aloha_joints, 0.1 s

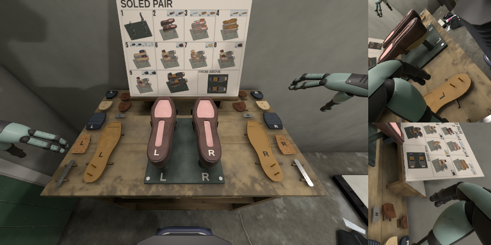R joints 108 121 -84 124 120 -34 -20, 515 -351 196, 49 -5 -87, 62 72 31, 81, tips 12 -11 103, 17 89 104, 3 90 105. L joints 111 124 -92 121 164 -84 -44, 379 359 132, 0 0 -100, -18 98 0, 81, tips 12 8 104, 18 -86 105, 4 -87 105. Torso joints 120. Base. Head 0 33. Camera 237 0 417, 64 0 -77, 0 -100 0
[1.934, 2.163, -1.601, 2.103, 2.856, -1.459, -0.765, 1.00, 0.012, 0.008, 0.104, 0.018, -0.086, 0.105, 0.004, -0.087, 0.105, 1.890, 2.116, -1.473, 2.166, 2.089, -0.600, -0.356, 1.00, 0.012, -0.011, 0.103, 0.017, 0.089, 0.104, 0.003, 0.090, 0.105, 0.120, 0.000, 0.000, 0.000, 0.002, 0.569]

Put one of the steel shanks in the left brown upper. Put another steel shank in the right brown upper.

[1.932, 2.161, -1.606, 2.103, 2.852, -1.454, -0.770, 1.00, 0.012, 0.009, 0.104, 0.018, -0.086, 0.105, 0.004, -0.087, 0.105, 1.929, 2.124, -1.542, 2.135, 2.357, -0.926, -0.490, 1.00, 0.012, -0.011, 0.104, 0.017, 0.089, 0.104, 0.003, 0.090, 0.105, 0.122, 0.000, 0.000, 0.000, -0.001, 0.566]
